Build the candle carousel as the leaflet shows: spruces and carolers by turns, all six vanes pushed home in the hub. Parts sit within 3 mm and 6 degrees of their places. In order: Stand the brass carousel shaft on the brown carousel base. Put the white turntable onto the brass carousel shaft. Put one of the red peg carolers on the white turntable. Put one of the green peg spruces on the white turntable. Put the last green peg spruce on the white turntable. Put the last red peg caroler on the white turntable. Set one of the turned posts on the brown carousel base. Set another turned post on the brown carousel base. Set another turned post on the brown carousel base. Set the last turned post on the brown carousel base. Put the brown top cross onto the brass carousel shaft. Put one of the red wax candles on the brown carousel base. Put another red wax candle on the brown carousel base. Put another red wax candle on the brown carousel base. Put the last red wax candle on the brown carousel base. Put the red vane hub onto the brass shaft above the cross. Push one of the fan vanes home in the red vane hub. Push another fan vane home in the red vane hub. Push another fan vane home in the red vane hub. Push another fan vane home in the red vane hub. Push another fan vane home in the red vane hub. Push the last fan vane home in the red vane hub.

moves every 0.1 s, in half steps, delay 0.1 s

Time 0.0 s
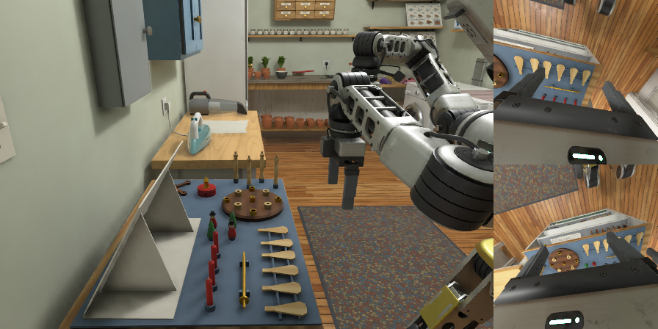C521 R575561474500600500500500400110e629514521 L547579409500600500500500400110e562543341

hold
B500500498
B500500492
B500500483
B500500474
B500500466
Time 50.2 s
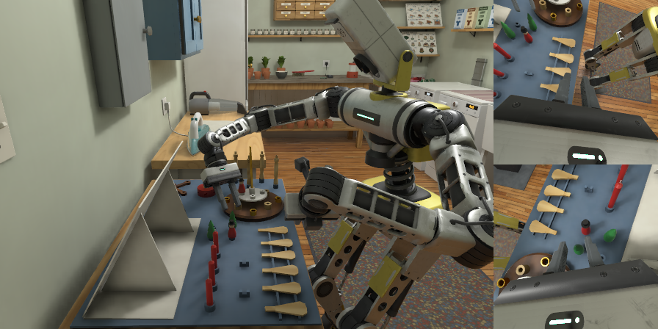C521 R488621474534574442414499449033e511575565 L532603424499571570600500501021e601586378

R500546500
R502558501
R502556501
R500550500
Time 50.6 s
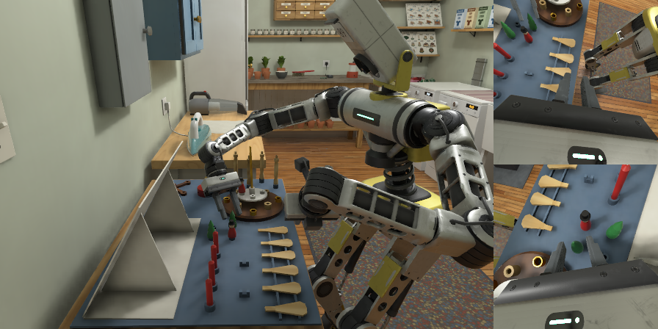C521 R488630474534574442414500449039e512579564 L532603424499571570600500501021e601586378

R501540498
R500522500
hold
hold
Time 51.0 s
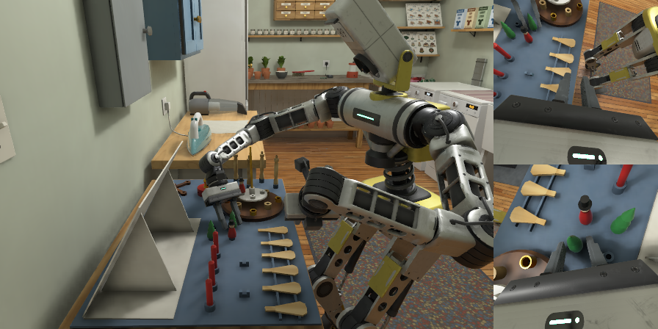C521 R488637474534574442414500449039e513582562 L532603424499571570600500501021e601586378

hold
R500500500502500501461
hold
R500500500500500500500
hold
R498488499
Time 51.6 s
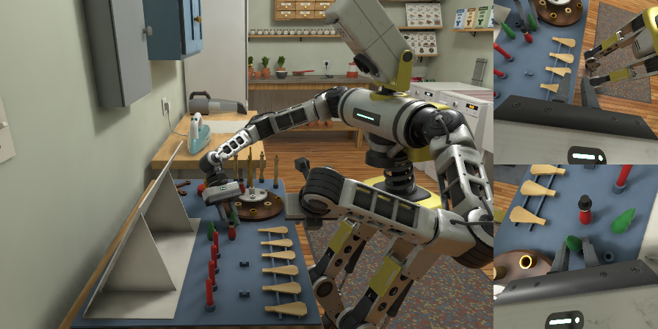C521 R488637474534575443414500449025e513582562 L532603424499571570600500501021e601586378

R498468499
R497442503
R491424512
R486412520
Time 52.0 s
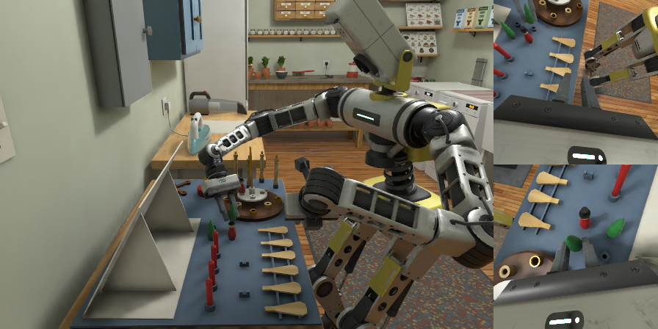C521 R487626475533575442414499449024e511578564 L532603424499571570600500501021e601586378

R482402525
R479394528
R478394530
R479394528e496448511
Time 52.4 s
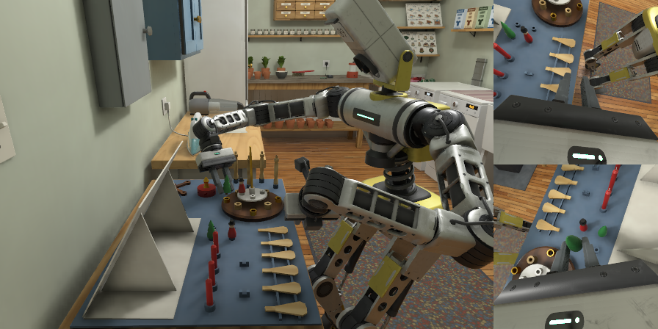C521 R483607480533575442414499449024e510571567 L532603424499571570600500501021e601586378

R480394531e495448507
R484400541e501452515
R493412557
R507434577
